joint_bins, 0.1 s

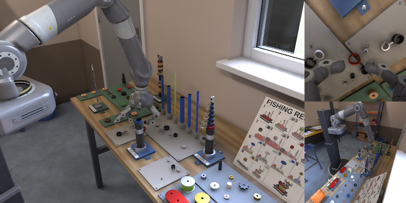R joints 11 61 4 97 -11 27 -131, 590 -58 40, -3 4 -100, -50 87 5, 39, tips 0 -33 158, 30 124 157, 0 29 160, -30 122 160. Torso joints 895. Base. Camera -266 -850 763, 68 57 -46, 63 -78 -4

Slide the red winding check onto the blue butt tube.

128 129 128 127 128 127 128 64 128 128 128 128 128 128 128 128 128 128 128 128 128 128 128 128
